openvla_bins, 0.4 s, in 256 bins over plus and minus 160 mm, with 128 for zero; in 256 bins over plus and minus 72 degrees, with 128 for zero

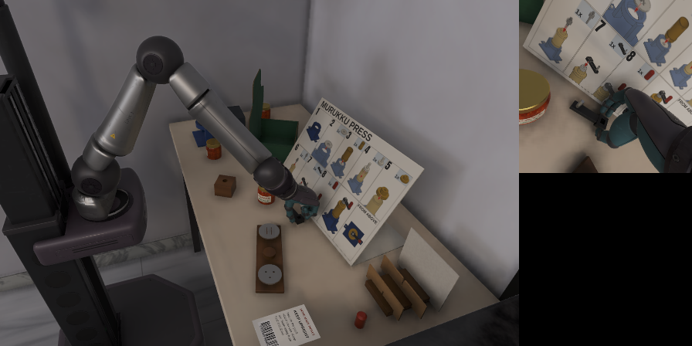R 116 126 1034, 0 80 59, 89 -27 37, 30, tips 15 24 124, 24 69 125, 6 69 125, -10 40 66, -21 39 59. Base. Camera 731, 1 -81 -59

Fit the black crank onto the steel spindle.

128 129 129 128 128 128 17 128 133 128 128 122 128 128 121 128 128 128 128 128 128 128 128 128 128
